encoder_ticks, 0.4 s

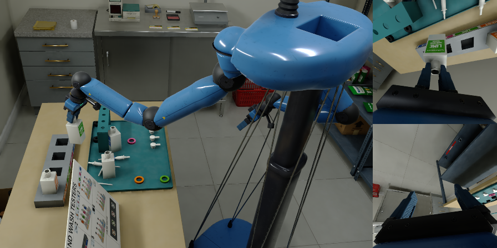R joints -4 -60 143 -3 -52 5, 211 -215 129, 52 0 -85, 0 100 0, 94. L joints 25 41 74 5 -94 -5, 675 473 248, 35 7 -93, -31 95 -4, 23. Torso joints 793. Base. Camera -500 1137 1160, 51 -63 -58, -74 -67 7
2002,1363,3677,2015,1461,2108,94,2333,2512,2889,2102,979,1986,23,793,0,0,2048

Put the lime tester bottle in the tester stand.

2011,1363,3677,2021,1461,2096,94,2414,2540,2754,2058,1102,2040,0,793,0,0,2048
